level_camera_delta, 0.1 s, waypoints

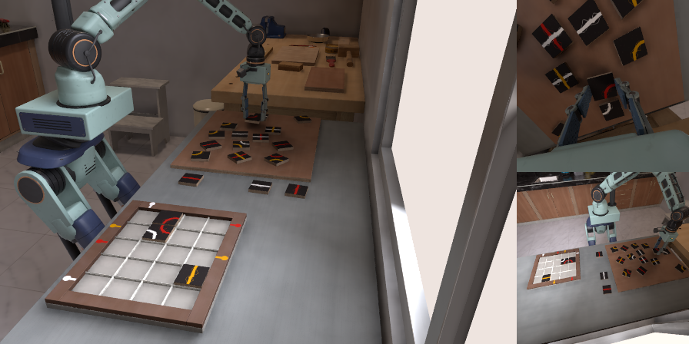R -6 515 1484, -1 100 0, -94 -1 34, 54. Base. Camera 573, 1 45 89, 100 -2 0

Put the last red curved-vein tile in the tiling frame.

R493479440500483500494
